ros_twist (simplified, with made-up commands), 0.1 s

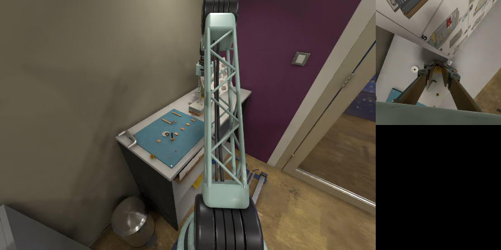R 567 -786 74, -1 0 -100, -93 -37 1, 27. Head -53 39. Camera 31 141 618, 46 -62 -63, -80 -60 0

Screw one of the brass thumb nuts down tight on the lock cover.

twist: {linear: {x: -0.022, y: 0.003, z: 0.003}, angular: {x: 0.00, y: 0.00, z: 0.00}}
gripper: {position: 0.026}
head: {pan: 0.00, tilt: 0.00}
